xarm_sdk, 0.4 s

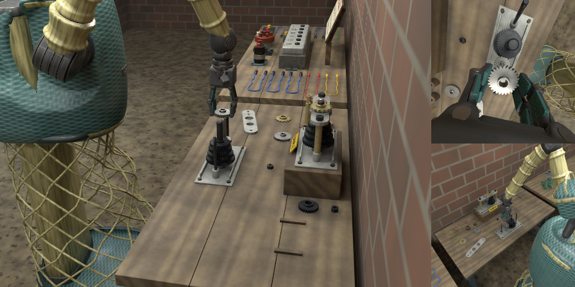R 552 -123 186, -2 1 -100, -99 13 2, 53. Base. Camera 663 -1577 784, -8 89 -44, 100 8 -3
arm.set_servo_cartesian([551.9, -123.5, 185.6, 178.9, 0.3, -97.6])
arm.set_gripper_position(401)
base.move(0.0, 0.0, 0.0)

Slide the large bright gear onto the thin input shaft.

arm.set_servo_cartesian([551.8, -123.8, 181.6, 179.1, 0.6, -97.6])
arm.set_gripper_position(288)
